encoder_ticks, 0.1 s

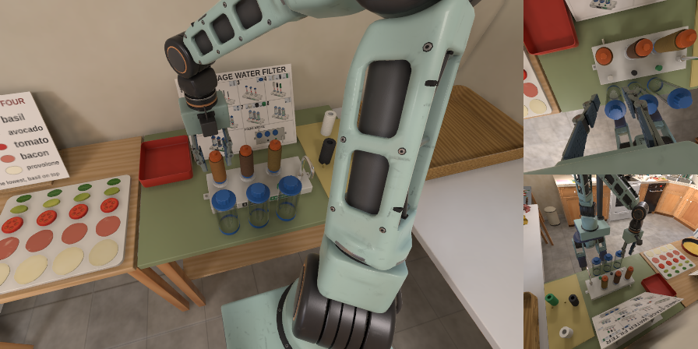R joints 32 26 59 112 -26 58 36, 439 119 234, -1 0 -100, 6 -100 0, 53. Torso joints 385. Base. Head -15 52. Camera -7 115 715, 60 -16 -78, -26 -96 0
2408,2338,2715,3319,1756,2704,2455,53,385,0,0,2048,1874,2635

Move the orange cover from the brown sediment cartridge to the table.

2352,2420,2674,3205,1708,2755,2476,53,385,0,0,2048,1875,2634
